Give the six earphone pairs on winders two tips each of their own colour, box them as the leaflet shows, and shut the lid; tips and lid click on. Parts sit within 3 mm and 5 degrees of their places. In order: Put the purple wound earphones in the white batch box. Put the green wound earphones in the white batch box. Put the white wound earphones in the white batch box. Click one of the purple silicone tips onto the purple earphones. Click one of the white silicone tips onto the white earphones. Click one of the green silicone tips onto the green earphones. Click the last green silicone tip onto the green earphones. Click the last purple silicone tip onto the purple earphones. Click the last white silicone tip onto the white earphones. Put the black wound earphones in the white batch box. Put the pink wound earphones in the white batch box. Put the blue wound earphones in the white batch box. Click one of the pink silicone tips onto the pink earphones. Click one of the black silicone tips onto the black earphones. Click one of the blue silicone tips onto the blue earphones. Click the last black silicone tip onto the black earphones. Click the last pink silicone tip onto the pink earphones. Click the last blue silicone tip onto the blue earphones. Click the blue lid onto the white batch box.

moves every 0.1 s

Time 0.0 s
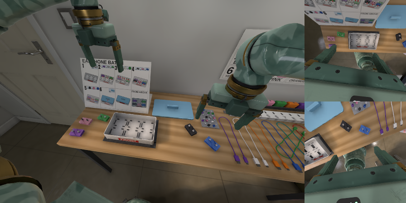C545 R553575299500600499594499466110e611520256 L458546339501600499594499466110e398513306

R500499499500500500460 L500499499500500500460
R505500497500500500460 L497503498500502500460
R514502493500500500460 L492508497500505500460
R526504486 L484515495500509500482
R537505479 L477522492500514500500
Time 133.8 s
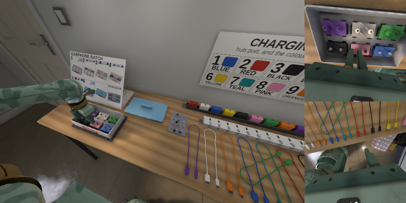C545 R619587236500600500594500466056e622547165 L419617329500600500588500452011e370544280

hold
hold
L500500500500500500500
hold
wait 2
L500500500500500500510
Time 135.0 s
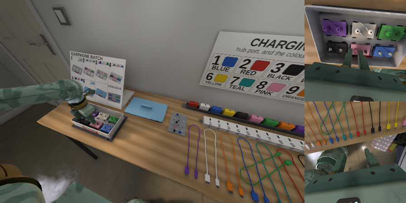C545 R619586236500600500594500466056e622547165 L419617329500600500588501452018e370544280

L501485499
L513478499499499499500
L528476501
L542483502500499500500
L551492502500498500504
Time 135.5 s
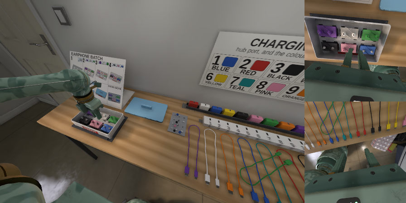C545 R619586236500600500594500466056e622547165 L433607329500600500588500453018e374541287

L554498502500498500500
L554500501500498499500e535485542
L554500501500498499500
L554499502500498499500
L555500502500498499500
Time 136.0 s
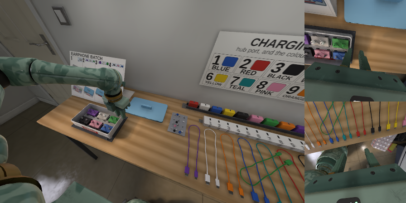C545 R619586236500600500594500466056e622547165 L463607330499600500590500457022e394533309

L555500502
L554499502500499499500
L555499501500498499500
L555500502500498499500
L554500502501498499500
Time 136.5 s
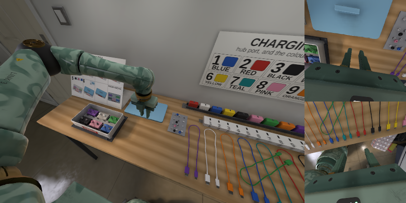C545 R619586236500600500594500466056e622547165 L493607332499600499592501460022e423531323

L554500502501498499500
L554499502500498499500
L554500502500498499500
L554502503501498499500
L551510503501498499500
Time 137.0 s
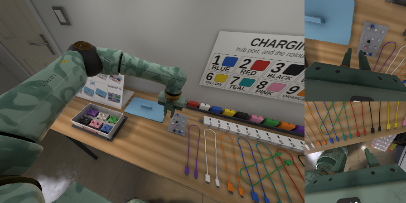C545 R619586236500600500594500466056e622547165 L523608333499600500593501463022e452532324

L545519502
L530523502501499499500
L514522501
L503514501
L500505502500499499500
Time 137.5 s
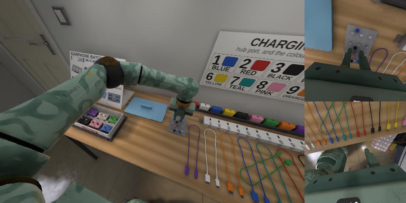C545 R619586236500600500594500466056e622547165 L534618333499600500594500465022e467541321

hold
hold
L499505499501500500496
L498511499
L499512500
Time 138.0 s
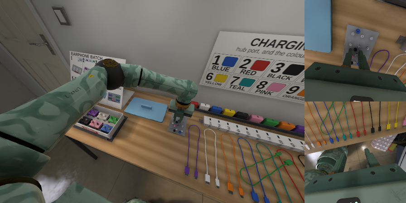C545 R619586236500600500594500466056e622547165 L534621333500600500594500465018e467543321

L500510500
L500507500
L499504500
hold
hold
hold
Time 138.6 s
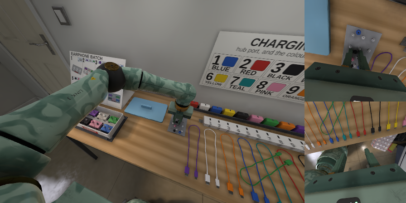C545 R619586236500600500594500466056e622547165 L534624333500600500594500465018e467545321

L500500499500500499489
hold
hold
hold
L500494500
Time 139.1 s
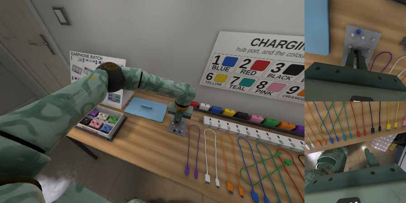C545 R619586236500600500594500466056e622547165 L534624333500600500594500465009e467545321

L500484500500500500497
L494473500
L483463501
L469466500
L455477501e457476506
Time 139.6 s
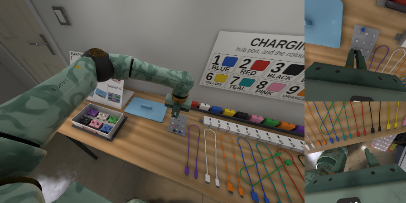C545 R619586236500600500594500466056e621547165 L527610333501600501594499465008e458535324

L447489501e451483504
L444496501499500501500e448493502
L444499501
L443500501
L444500501
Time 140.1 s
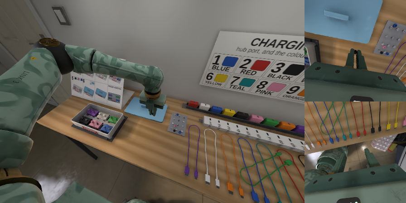C545 R619586236500600500594500466056e622547165 L497607334501600500594499465008e429530324

L443500501
L443500501
L443500501
L443500501
L443501501
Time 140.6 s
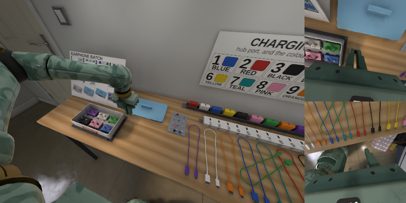C545 R619586236500600500594500466056e622547165 L466607334501600500594499465008e400533313

L443501501
L443500501
L443500501500499501500
L443500501
L443500501
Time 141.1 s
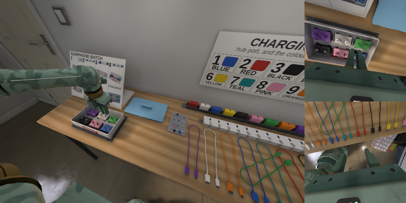C545 R619586236500600500594500466056e622547165 L436607335501600500594499466008e378539293

L443500501
L443500501
L445501500
L452502500
L465502500500500502500
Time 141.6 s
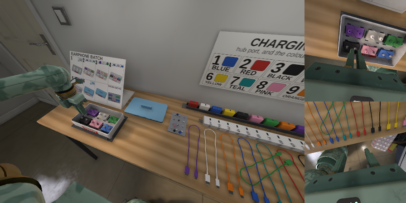C545 R619586236500600500594500466056e622547165 L407607336502600500594499466008e368544275

L478502500
L491501500
hold
hold
L500508499
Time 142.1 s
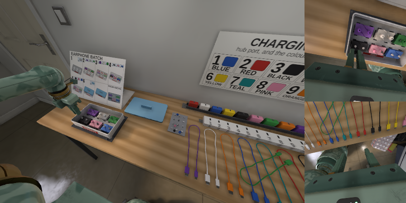C545 R619586236500600500594500466056e622547165 L401608336500600500594500466008e367545273

L500516499
L499516499
L500511499
L500507499
L500505500
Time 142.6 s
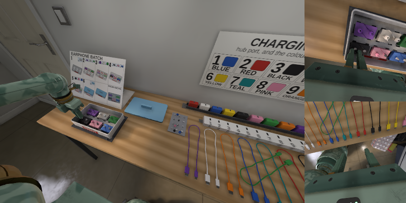C545 R619586236500600500594500466056e622547165 L401615335500600500594500466010e368545274

L500504501
L501503501
L500504500
L500504499
L500505499
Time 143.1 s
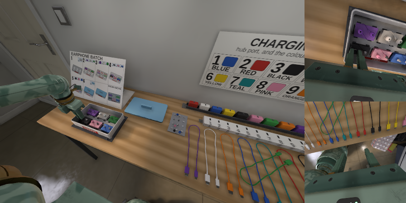C545 R619586236500600500594500466056e622547165 L401617336500600500594500466011e368545274

L500505499
L500504499
hold
hold
L500500500500500500500
hold
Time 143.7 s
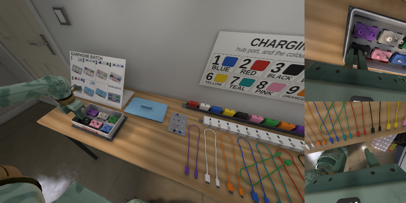C545 R619586236500600500594500466056e622547165 L401617336500600500594501466011e368545275

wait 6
L500500500500500500510
L500500500500500500507
hold
hold
L500497499
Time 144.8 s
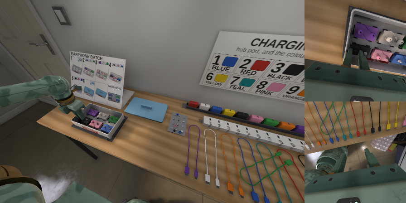C545 R619586236500600500594500466056e622547165 L401617336500600500594501466018e368544275

L500490499
L504482499500500499500
L518478498
L534478497
L546486497
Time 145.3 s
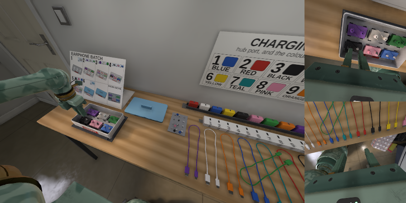C545 R619586236500600500594500466056e622547165 L410608335500600501594500466018e369543276

L552495496499500500504
L555499496
L555499496
L555499495e525491537
L555500495e530489538
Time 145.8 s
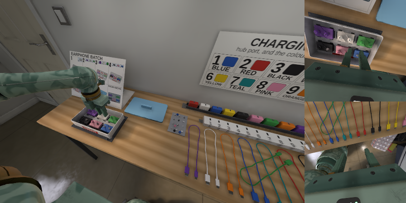C545 R619586236500600500594500466056e622547165 L439607333499600500594500466022e380540295

L555500496
L554499496
L555499496
L555500496
L555500495
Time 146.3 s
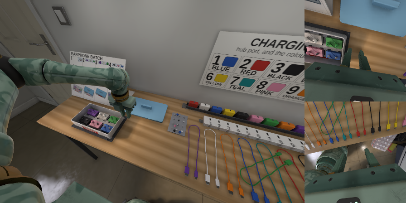C545 R619586236500600500594500466056e622547165 L470607330499600499594501466022e402536315

L555499496
L555499496
L555499496
L555500496
L555500496
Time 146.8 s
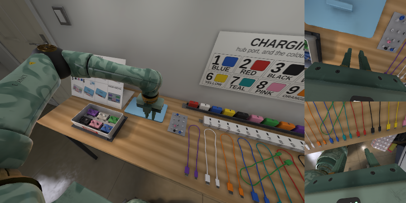C545 R619586236500600500594500466056e622547165 L500607328499600499594501466022e431534325

L555500496
L553503496
L549512497
L542520498
L526523499501501498500
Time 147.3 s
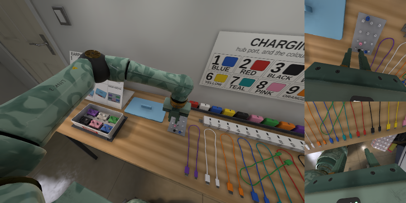C545 R619586236500600500594500466056e622547165 L528612326499600499594501466022e459539324

L510520500
L502511501
hold
hold
L499500501
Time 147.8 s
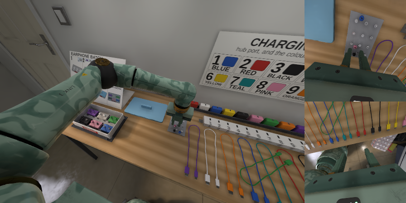C545 R619586236500600500594500466056e621547165 L531618326500600500594500465022e461543323

L499501501500500500496
L499506501
L499510501
L500511501
L500510500
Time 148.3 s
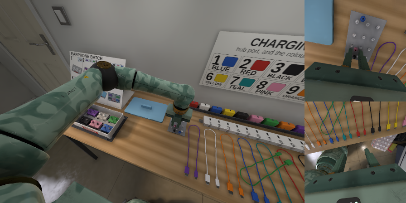C545 R619586236500600500594500466056e622547165 L530622326500600500594500465018e462545323

L500507499
L500504499
L500505499
hold
hold
L499498499
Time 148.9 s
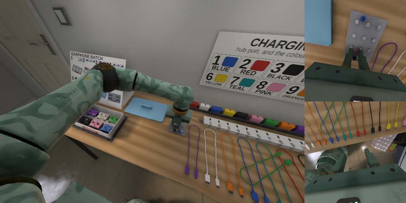C545 R619586236500600500594500466056e622547165 L531623326500600500594500465018e462546323

L499492499
L500486500
L500485500
L500491500
hold
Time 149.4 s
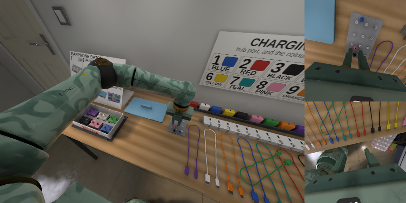C545 R619586236500600500594500466056e622547165 L530617326500600500594500465018e461543323

hold
hold
L502499506
L504500514
L508500523
L511500531
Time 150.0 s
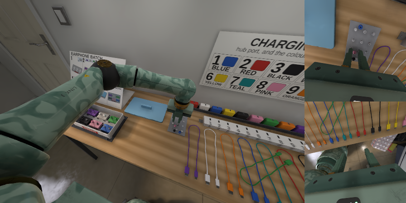C545 R619586236500600500594500466056e622547165 L533617333500600500594500465018e464544322

L512500534
L512500534501500500504
L509500527
L506500518
L503500509
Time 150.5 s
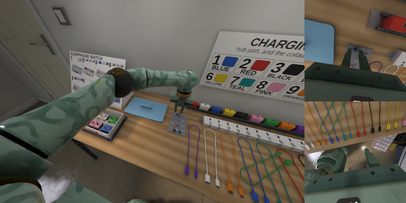C545 R619586236500600500594500466056e622547165 L538618348500600500594500465022e474548318

hold
hold
hold
hold
hold
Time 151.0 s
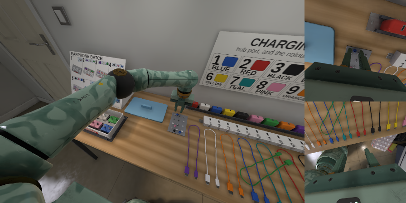C545 R619586236500600500594500466056e622547165 L538618349500600500594500465022e474549318

L500505500500500500496
L500510500
L500511499
L500509499
L500507500
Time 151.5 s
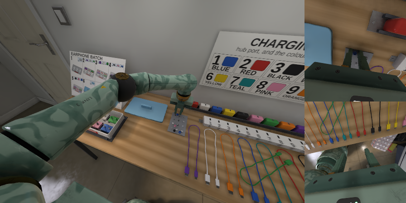C545 R619586236500600500594500466056e622547165 L538623349500600500594500465018e475552317

L500505500
hold
hold
hold
L499499500500500500489
hold
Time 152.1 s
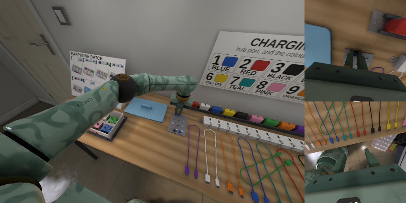C545 R619586236500600500594500466056e622547165 L538624349500600500594500465011e475552317

hold
hold
hold
L500500500500500500497
L500495500500500500497
L500485499
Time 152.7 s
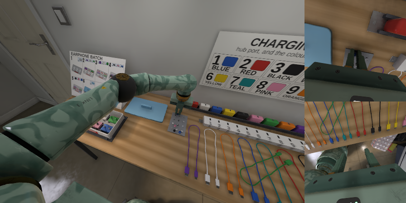C545 R619586236500600500594500466056e621547165 L538622349500600500594500465009e475552317

L495474498
L485464497e478473512
L473466494
L460477490
L451488488
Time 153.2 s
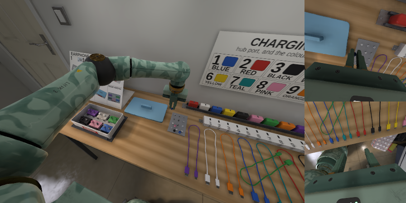C545 R619586236500600500594500466056e621547165 L524607345500600501594500465009e460540324

L447495488
L447499487
L447500486
L447500487
L447500487499499501500
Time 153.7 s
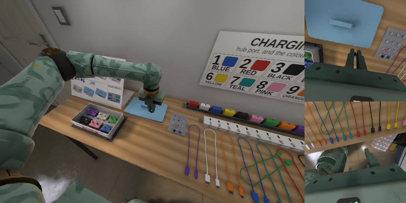C545 R619586236500600500594500466056e622547165 L496606338501600501594500465009e429536325

L447500487
L447500487
L447501487
L447501487
L447500487
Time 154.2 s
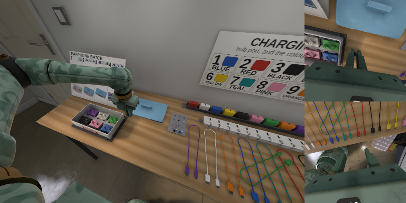C545 R619586236500600500594500466056e622547165 L467606331501600500594500466009e402537315

L447500487
L448500487
L448501487
L455502489
L468502492
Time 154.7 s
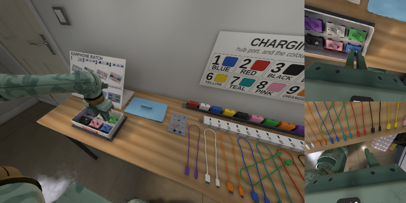C545 R619586236500600500594500466056e622547165 L442607325501600500594499466009e379540294

L481502495
L492501498
hold
hold
L499509500
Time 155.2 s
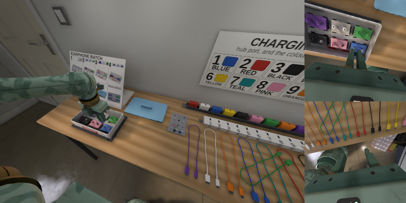C545 R619586236500600500594500466056e622547165 L438608324500600500594500466009e376541290

L498518499
L499517499
L499512499
L500509499
L500506500
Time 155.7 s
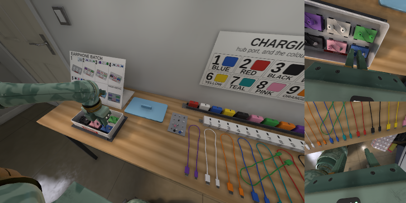C545 R619586236500600500594500466056e622547165 L438615324500600500594500466010e376543291

L500504500
L500504500
L500504500
L500504500
L500504500
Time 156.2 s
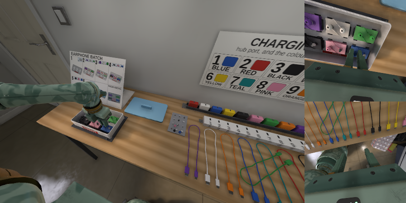C545 R619586236500600500594500466056e622547165 L438617324500600500594500466011e377543292

L500504500
hold
hold
L500500500
hold
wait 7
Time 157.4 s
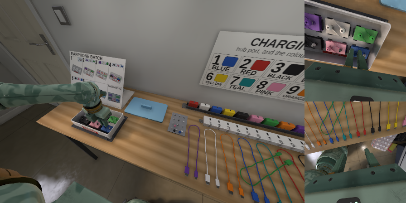C545 R619586236500600500594500466056e622547165 L438617324500600500594500466012e377543291

L500500500500500500510
L500500500500500500506
hold
hold
L500495499
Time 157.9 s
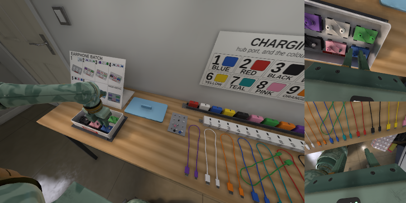C545 R619586236500600500594500466056e622547165 L438617324500600500594500466018e377543291

L499488499
L508481499
L523476498
L538480498
L548489497
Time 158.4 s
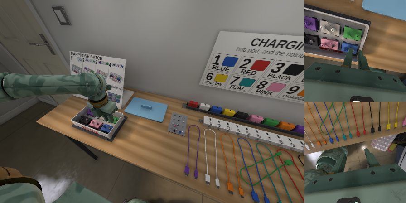C545 R619586236500600500594500466056e622547165 L450607324500600500594500466018e381541298

L553496496500500500505
L554499496
L554500496500500499500e548493534
L554500496
L554499496
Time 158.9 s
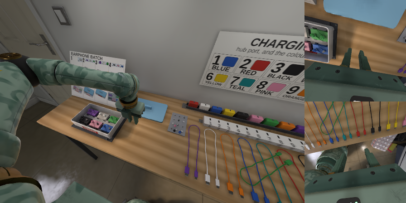C545 R619586236500600500594500466056e622547165 L480607322499600500594501466023e407537318

L554500495
L554500496
L554500496
L554500496
L554501496
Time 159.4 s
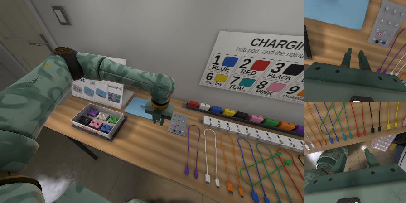C545 R619586236500600500594500466056e622547165 L510607319499600500594501466023e437536325

L551507497
L546517497
L535523498
L519523499
L507517500
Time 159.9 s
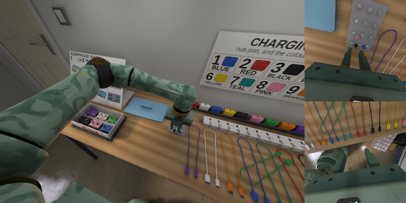C545 R619586236500600500594500466056e621547165 L528617318499600500594501466023e459543324

L501508501500501499500
hold
L499500500
hold
L499503500500500499495
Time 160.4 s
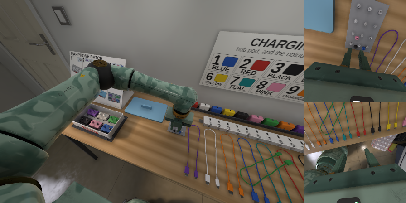C545 R619586236500600500594500466056e622547165 L528618318500600500594500465023e459544324

L499508500
L499511500
L499511500
L500509500
L500506500
